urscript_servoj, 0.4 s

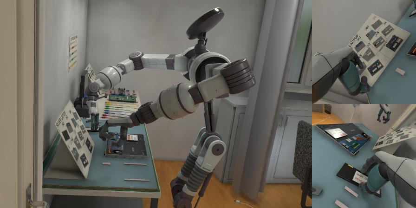R joints 96 42 -111 86 127 -47 -75, 668 -139 38, 0 0 -100, -13 99 0, 37, tips 20 32 153, 34 87 154, 9 91 154. L joints 5 101 -24 128 3 -29 76, 560 456 167, 37 17 -91, -90 33 -30, 16, tips 24 -32 133, 26 -84 135, 9 -54 93. Torso joints 544. Base. Camera 535 1867 751, -13 -96 -25, -99 10 11
servoj([1.6797, 0.7395, -1.9347, 1.5035, 2.2108, -0.8257, -1.3115]) # right
rq_move(177) # right
set_thumb([0.020, 0.032, 0.153]) # right
set_index([0.034, 0.087, 0.154]) # right
set_middle([0.009, 0.091, 0.154]) # right
servoj([0.0911, 1.7628, -0.4155, 2.2281, 0.0483, -0.5114, 1.3278]) # left
rq_move(220) # left
set_thumb([0.024, -0.032, 0.133]) # left
set_index([0.026, -0.084, 0.135]) # left
set_middle([0.009, -0.054, 0.093]) # left
set_torso([0.544])
set_base([0.000, 0.000, 0.0000])

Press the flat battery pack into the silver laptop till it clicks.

servoj([1.7211, 0.7604, -1.9330, 1.5553, 2.1920, -0.8259, -1.2430]) # right
rq_move(209) # right
set_thumb([0.023, 0.052, 0.147]) # right
set_index([0.032, 0.080, 0.152]) # right
set_middle([0.009, 0.082, 0.151]) # right
servoj([0.0881, 1.7604, -0.4157, 2.2267, 0.0479, -0.5110, 1.3260]) # left
rq_move(218) # left
set_base([0.000, 0.000, -0.0003])
